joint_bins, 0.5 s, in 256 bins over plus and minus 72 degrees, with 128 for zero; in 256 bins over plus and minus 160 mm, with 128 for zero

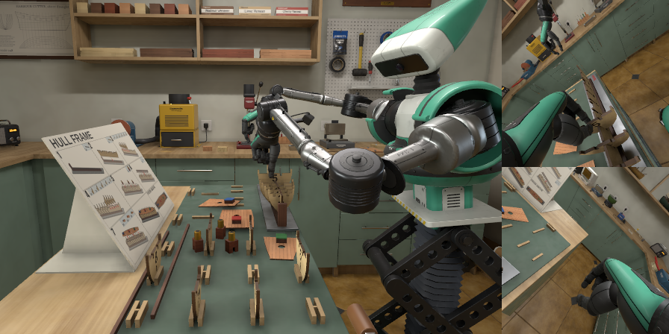R joints 127 78 -109 88 100 -63 -9, 547 -438 173, 0 0 -100, 96 28 0, 5, tips 15 33 124, 16 61 125, 6 43 74, -10 40 66, -22 39 60. L joints 75 30 -58 103 84 -75 -14, 461 -34 120, -1 -5 -100, -19 98 -5, 0, tips 15 -38 124, 17 -53 126, 6 -45 63, -10 -43 56, -22 -42 51. Torso joints 241. Base. Camera 442 970 335, 8 -98 -19, -100 -8 1

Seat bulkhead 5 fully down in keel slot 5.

128 128 128 128 128 128 128 13 128 128 128 128 128 128 128 128 128 128 128 128 128 128 128 124 129 127 128 126 131 126 0 128 128 128 128 128 128 128 128 128 128 128 128 128 128 128 128 128 128 128
